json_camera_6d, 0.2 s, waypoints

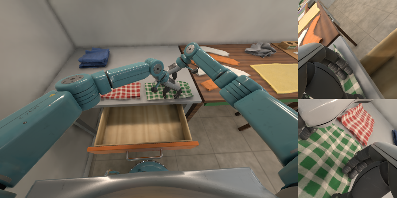R 115 -102 635, 0 58 81, -100 4 -3, 42, tips 15 18 124, 21 75 125, 4 75 125. L 124 -14 572, 0 58 81, -100 4 -3, 42, tips 15 -19 124, 22 -75 125, 4 -75 125. Base. Head -3 54. Camera 1294, 0 -58 -81
{"right": {"position": [0.115, -0.102, 0.635], "rotation": [0.046, 0.811, -0.583, -0.999, 0.038, -0.026], "gripper": 0.042, "thumb": [0.015, 0.018, 0.124], "index": [0.021, 0.075, 0.125], "middle": [0.004, 0.075, 0.125]}, "left": {"position": [0.124, -0.014, 0.572], "rotation": [0.051, 0.811, -0.583, -0.999, 0.041, -0.031], "gripper": 0.042, "thumb": [0.015, -0.019, 0.124], "index": [0.022, -0.075, 0.125], "middle": [0.004, -0.075, 0.125]}, "base": [0.000, 0.000, 0.000], "head": [-0.051, 0.949]}

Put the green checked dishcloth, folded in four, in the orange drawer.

{"right": {"position": [0.115, -0.100, 0.637], "rotation": [0.046, 0.812, -0.582, -0.999, 0.038, -0.026], "gripper": 0.042, "thumb": [0.015, 0.018, 0.124], "index": [0.021, 0.075, 0.125], "middle": [0.003, 0.076, 0.125]}, "left": {"position": [0.124, -0.012, 0.574], "rotation": [0.051, 0.812, -0.582, -0.999, 0.041, -0.031], "gripper": 0.041, "thumb": [0.015, -0.018, 0.124], "index": [0.022, -0.075, 0.125], "middle": [0.003, -0.074, 0.125]}, "base": [0.000, 0.000, 0.000], "head": [-0.055, 0.942]}
